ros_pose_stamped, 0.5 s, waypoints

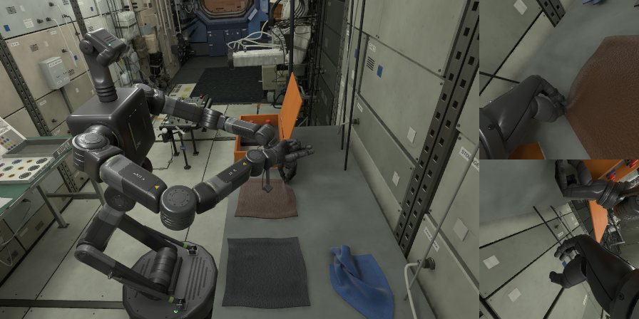R 702 -44 249, 98 2 18, 5 92 -38, 33, tips 15 23 125, 24 71 125, 6 71 125, -10 40 66, -21 39 59. L 636 90 25, 0 1 -100, -92 40 0, 0, tips 15 -36 125, 25 -48 125, 8 -48 126, -10 -43 56, -22 -42 51. Base. Camera 531 -920 797, -8 83 -55, 100 5 -7
right_pose: {position: {x: 0.7019, y: -0.0440, z: 0.2487}, orientation: {x: -0.133, y: 0.628, z: -0.144, w: 0.753}}
right_gripper: {position: 0.0328}
right_thumb: {thumb_x: 0.0154, thumb_y: 0.0229, thumb_z: 0.1245}
right_index: {index_x: 0.0237, index_y: 0.0705, index_z: 0.1249}
right_middle: {middle_x: 0.0064, middle_y: 0.0709, middle_z: 0.1252}
right_ring: {ring_x: -0.0100, ring_y: 0.0401, ring_z: 0.0662}
right_little: {little_x: -0.0214, little_y: 0.0391, little_z: 0.0594}
left_pose: {position: {x: 0.6355, y: 0.0902, z: 0.0249}, orientation: {x: -0.549, y: 0.836, z: 0.003, w: 0.002}}
left_gripper: {position: 0.0000}
left_thumb: {thumb_x: 0.0151, thumb_y: -0.0360, thumb_z: 0.1250}
left_index: {index_x: 0.0251, index_y: -0.0483, index_z: 0.1251}
left_middle: {middle_x: 0.0075, middle_y: -0.0485, middle_z: 0.1258}
left_ring: {ring_x: -0.0102, ring_y: -0.0433, ring_z: 0.0559}
left_little: {little_x: -0.0219, little_y: -0.0419, little_z: 0.0509}
base: {forward: 0.0000, left: 0.0000, turn_left: 0.000}

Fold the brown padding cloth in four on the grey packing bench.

right_pose: {position: {x: 0.6804, y: -0.0306, z: 0.1793}, orientation: {x: 0.252, y: 0.871, z: 0.051, w: 0.418}}
right_gripper: {position: 0.0327}
right_thumb: {thumb_x: 0.0154, thumb_y: 0.0230, thumb_z: 0.1246}
right_middle: {middle_x: 0.0062, middle_y: 0.0715, middle_z: 0.1253}
right_ring: {ring_x: -0.0102, ring_y: 0.0403, ring_z: 0.0655}
right_little: {little_x: -0.0208, little_y: 0.0392, little_z: 0.0590}
left_pose: {position: {x: 0.6357, y: 0.0902, z: 0.0251}, orientation: {x: -0.549, y: 0.836, z: 0.003, w: 0.002}}
left_thumb: {thumb_x: 0.0173, thumb_y: -0.0609, thumb_z: 0.1151}
left_index: {index_x: 0.0202, index_y: -0.0373, index_z: 0.1200}
left_middle: {middle_x: 0.0046, middle_y: -0.0369, middle_z: 0.1190}
left_ring: {ring_x: -0.0102, ring_y: -0.0437, ring_z: 0.0553}
left_little: {little_x: -0.0215, little_y: -0.0417, little_z: 0.0514}
base: {forward: -0.0001, left: 0.0001, turn_left: 0.000}
